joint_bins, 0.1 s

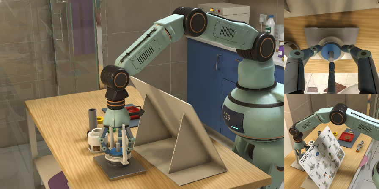R joints -11 59 59 -1 58 -49, 642 123 71, 0 0 -100, 50 87 0, 60, tips 0 -39 147, 32 19 146, -33 19 147. Torso joints 312. Base. Camera 1096 1405 695, -37 -88 -30, -92 40 -2

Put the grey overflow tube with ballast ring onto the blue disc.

128 127 128 128 129 128 126 128 128 128 128 128 128 128 128 128 128 128 128 128
